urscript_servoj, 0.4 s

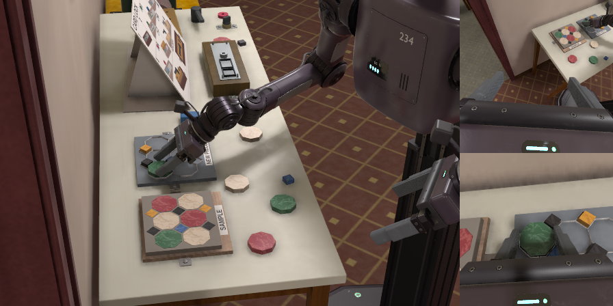R joints -21 26 0 115 13 -51 -148, 494 -380 884, 70 -32 -64, -42 -91 0, 57. L joints -1 105 18 94 -64 51 -120, 496 371 1248, 37 -64 -68, -86 -51 1, 110. Torso joints 781. Base. Camera 1148 917 1920, -46 -68 -57, -83 55 0
servoj([-0.3725, 0.4592, -0.0006, 2.0035, 0.2196, -0.8933, -2.5910]) # right
rq_move(123) # right
servoj([-0.0208, 1.8407, 0.3103, 1.6393, -1.1191, 0.8839, -2.0920]) # left
rq_move(0) # left
set_torso([0.781])
set_base([0.000, 0.000, 0.0000])

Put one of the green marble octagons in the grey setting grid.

servoj([-0.3735, 0.4606, -0.0055, 2.0024, 0.2263, -0.8921, -2.5935]) # right
rq_move(96) # right
set_base([0.000, 0.000, 0.0001])
